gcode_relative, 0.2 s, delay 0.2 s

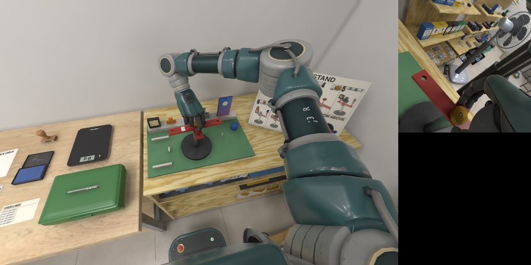R 499 -88 189, -4 0 -100, -94 -33 3, 39, tips 15 20 124, 24 74 126, 6 73 125, -10 40 66, -21 39 60. Base. Head -13 53. Camera 128 -19 633, 58 -13 -80, -22 -97 0

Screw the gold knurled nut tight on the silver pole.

G91 G1 X0.3 Y-0.7 Z-0.2
